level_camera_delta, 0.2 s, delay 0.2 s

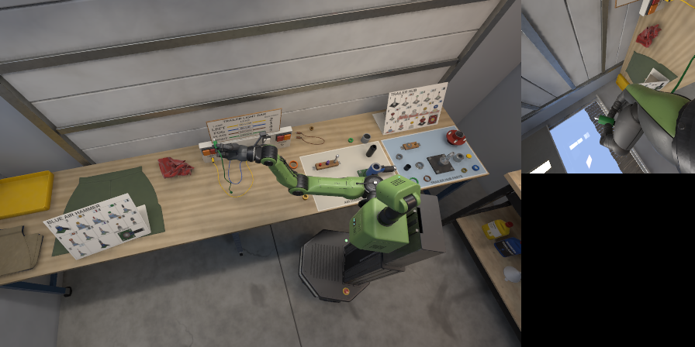R -183 902 588, -81 -56 -17, -58 72 37, 3, tips 17 34 106, 18 58 108, 6 46 63, -10 44 56. Base. Camera 1600, 0 89 46, 100 0 0

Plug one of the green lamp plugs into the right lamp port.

R498501501500500500497t501508496i501493497m500500500r500500500 B500500499
